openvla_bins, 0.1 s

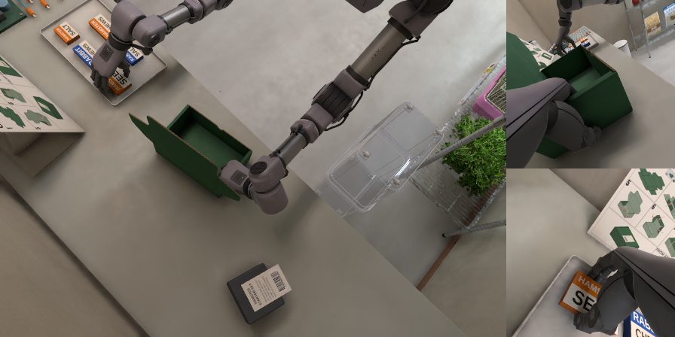R -426 -272 1179, -13 30 95, -70 65 -30, 53, tips 15 12 124, 24 80 125, 5 81 125, -14 81 122, -34 76 109. L -53 19 1142, -14 14 98, 77 64 2, 3, tips 17 -38 123, 21 -57 125, 5 -57 124, -12 -56 121, -30 -58 110. Base. Camera 1961, 13 -30 -95

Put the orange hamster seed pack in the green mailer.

128 128 128 128 128 128 101 128 128 128 128 128 128 128 128 128 128 128 128 128 128 128 128 128 128 128 128 128 0 128 128 128 128 128 128 128 128 128 128 128 128 128 128 128 128 128 128
